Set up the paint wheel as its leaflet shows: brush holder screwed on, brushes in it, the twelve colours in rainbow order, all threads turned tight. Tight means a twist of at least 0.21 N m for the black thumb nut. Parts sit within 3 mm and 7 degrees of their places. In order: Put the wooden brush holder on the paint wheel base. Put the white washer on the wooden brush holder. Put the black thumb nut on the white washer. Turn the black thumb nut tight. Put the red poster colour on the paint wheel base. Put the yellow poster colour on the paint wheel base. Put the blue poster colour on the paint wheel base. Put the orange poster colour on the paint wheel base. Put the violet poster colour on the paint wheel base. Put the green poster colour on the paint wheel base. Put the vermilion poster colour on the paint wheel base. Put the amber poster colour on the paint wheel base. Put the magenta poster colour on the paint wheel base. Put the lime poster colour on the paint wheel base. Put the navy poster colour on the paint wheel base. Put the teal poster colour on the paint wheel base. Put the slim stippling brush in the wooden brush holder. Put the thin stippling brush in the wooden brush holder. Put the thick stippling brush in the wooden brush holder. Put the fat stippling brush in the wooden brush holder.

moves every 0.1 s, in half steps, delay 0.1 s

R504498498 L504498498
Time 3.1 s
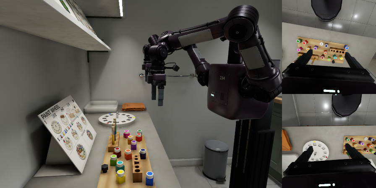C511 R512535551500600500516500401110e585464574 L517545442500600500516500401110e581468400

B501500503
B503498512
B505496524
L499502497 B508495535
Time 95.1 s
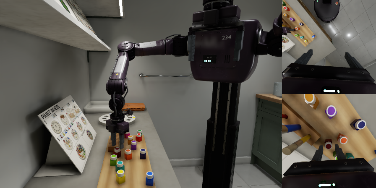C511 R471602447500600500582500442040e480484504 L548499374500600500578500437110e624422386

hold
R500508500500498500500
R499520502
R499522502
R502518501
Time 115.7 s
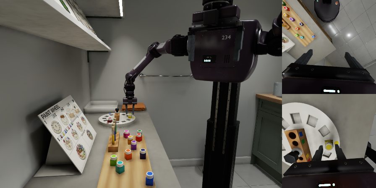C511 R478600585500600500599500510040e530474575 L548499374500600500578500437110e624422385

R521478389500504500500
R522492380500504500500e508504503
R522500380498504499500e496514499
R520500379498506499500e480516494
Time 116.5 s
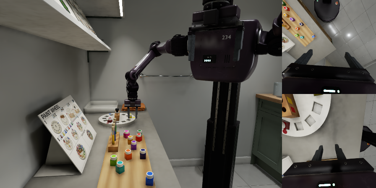C511 R487597534500600500600500504040e525478573 L548499374500600500578500437110e624422385

R521500382500504500500e400494448
R521500382500504500500e392492431
R525502380498506499500
R525502380
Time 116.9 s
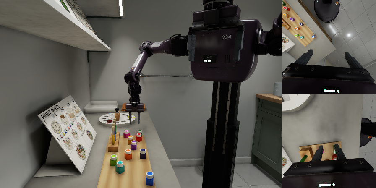C511 R491597507500600501600500501040e503478559 L548499374500600500578500437110e624422385

R524500381500504500500
R524498381500506500500
R522498380
R522500383500504500500
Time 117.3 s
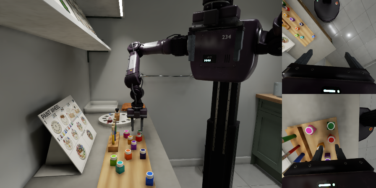C511 R495598481500600500600500497040e486482535 L548499374500600500578500437110e624422385

R521500382500504500500
R524500381500504500500
R524500381500506500500
R521500382
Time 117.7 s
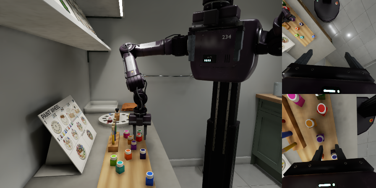C511 R500598454500600501600500494040e480487508 L548499374500600500578500437110e624422385

R522500380497504501500
R524500381499504502500e516514386
R522498383500504500500e526512385
R522498380500504500500e536512387
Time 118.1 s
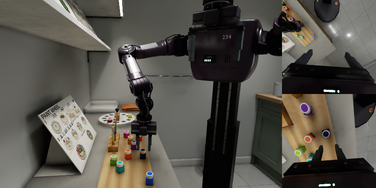C511 R504599427500600500600500491040e483490483 L548499374500600500578500437110e624422385

R522502390500504500500
R518502404499504502500
R514506428
R510514456
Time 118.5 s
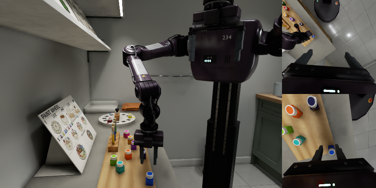C511 R508600404500600501599500487040e492494465 L549499373500600500578500437110e624422385

R504514479
R502506494
hold
hold
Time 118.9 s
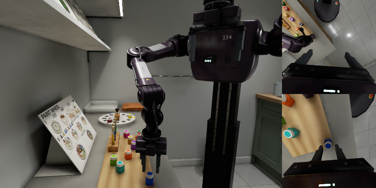C511 R509602399500600500599500487040e495495462 L549498374500600500578500437110e625422385

hold
hold
R501498503
R499498504
hold
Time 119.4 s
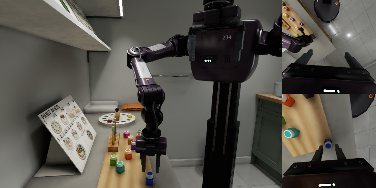C511 R509602399500600500599500487040e495495462 L549499373500600500578500437110e624422385

hold
R502500501
R500510500498502499500
R499520502498504499500
R499522502
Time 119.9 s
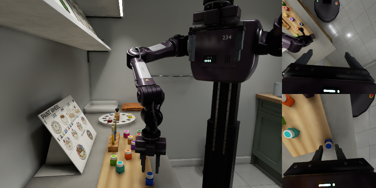C511 R508604399500600500599500486040e495497462 L549499374500600500578500437110e624422385

R501520503
R501510503
hold
hold
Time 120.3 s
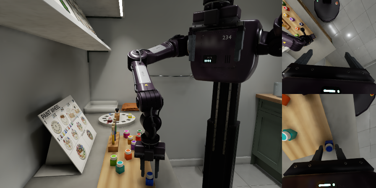C511 R508607399500600500599500486040e496498462 L549499373500600500578500437110e624422385

hold
R502498501500500500460
hold
hold
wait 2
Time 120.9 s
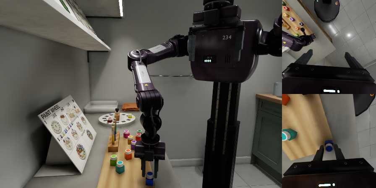C511 R508607399500600500599500486026e496498462 L549499373500600500578500437110e624422385

hold
R501496503
R501476503
R502452501
R502438501e489464498
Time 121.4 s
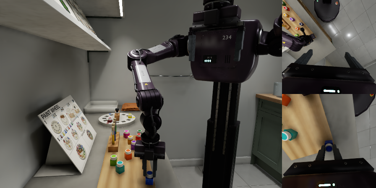C511 R508604399500600499599500486025e494496463 L549499373500600500578500437110e624422385

R503434502502500501500e491464499
R502444504e492474504
R503460502e495480504
R502478501
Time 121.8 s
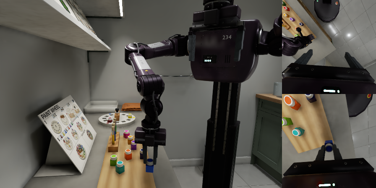C511 R508591400500600500599500485025e492489464 L549498374500600500578500437110e624422385

hold
hold
B499499500
B494494500
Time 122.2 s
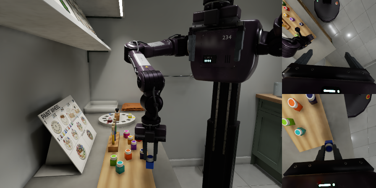C511 R508590399500600500599500486025e492488464 L549499373500600500578500437110e624422386

B484483500
B473472499
B465465499
B463463498
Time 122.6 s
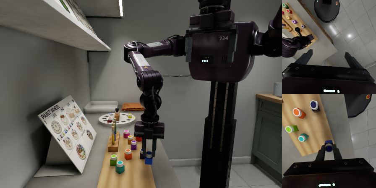C511 R507590414500600501599500485025e489488480 L547499388500600500578500437110e623422401

B465465499
B472472499
B482482500
hold
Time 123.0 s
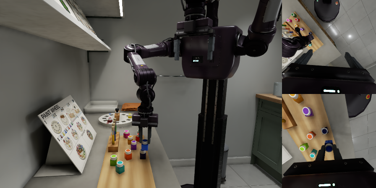C511 R504589434500600499599500485025e488489497 L544498409500600499578499437110e620422418

hold
hold
hold
R499494512
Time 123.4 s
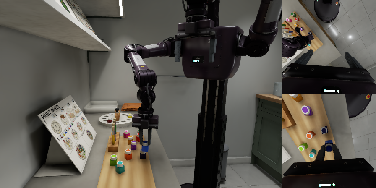C511 R504590431500600501599500485025e488488497 L545499404500600501578500437110e620422418

hold
hold
hold
hold
